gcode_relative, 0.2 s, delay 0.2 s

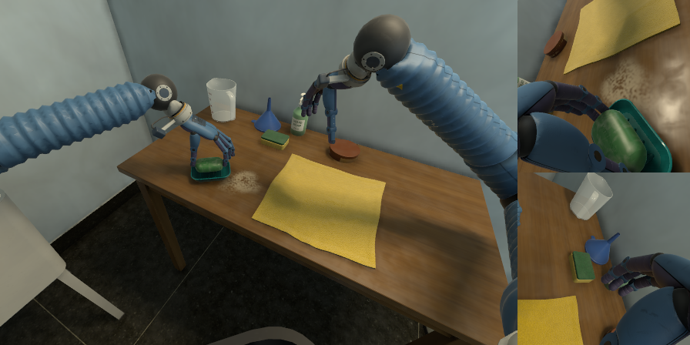R 595 -347 976, 0 0 -100, 100 0 0, 116, tips 15 -27 139, 23 111 142, 6 111 142, -11 111 137. L 715 -53 816, 1 6 -100, 14 99 6, 82, tips 14 -6 147, 24 -102 144, 6 -103 144, -13 -130 133. Camera 141 -29 1288, 69 -25 -68, -30 -95 4

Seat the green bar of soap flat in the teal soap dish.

T1 G91 G1 X0.1 Y0.1 Z0.0
T2 G91 G1 X-0.4 Y0.0 Z-6.0 A0.0 B0.0 C0.0 S67.1
